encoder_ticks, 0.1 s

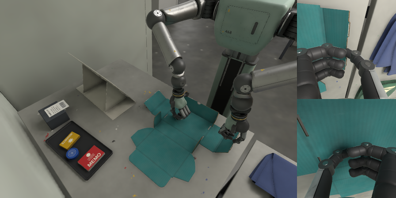R joints 91 24 -117 96 -51 -5 69, 543 -63 816, 14 18 -97, -3 98 17, 0, tips 0 2 141, 23 11 108, 0 12 109, -23 11 108. L joints 102 29 -122 98 -74 2 67, 523 239 874, 0 21 -98, -1 98 21, 0, tips 0 2 146, 23 -11 108, 0 -11 108, -23 -11 108. Torso joints 736. Base. Camera 1096 234 1583, -52 -48 -71, -66 75 -3
3088,2319,714,3135,1469,1987,2836,0,0,2,141,23,11,108,0,12,109,-23,11,108,3210,2383,658,3166,1206,2070,2814,0,0,2,146,23,-11,108,0,-11,108,-23,-11,108,736,0,0,2048

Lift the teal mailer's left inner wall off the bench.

3070,2305,703,3113,1474,1980,2831,24,0,-30,154,23,11,109,0,12,109,-23,11,109,3230,2300,626,3144,1195,2105,2861,0,0,-13,137,23,-11,108,0,-11,109,-23,-11,108,735,0,0,2048
